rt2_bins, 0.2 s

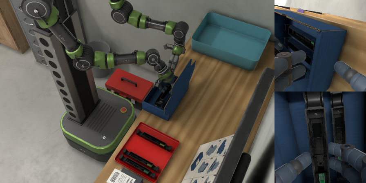R 563 27 96, 10 -1 -100, -99 6 -10, 19, tips 0 -19 145, 12 17 147, -12 17 146. L 518 179 89, 8 -70 -71, -8 70 -71, 39, tips 0 29 145, 12 -28 146, -12 -28 147. Base. Camera 1010 -932 1522, -33 49 -80, 86 50 -5

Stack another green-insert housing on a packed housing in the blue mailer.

0 130 128 117 128 129 131 245 128 128 128 128 128 128 128 128 128 128 128 128 128 128 128 175 128 128 128 128 128 128 128 128 128 128 128 128
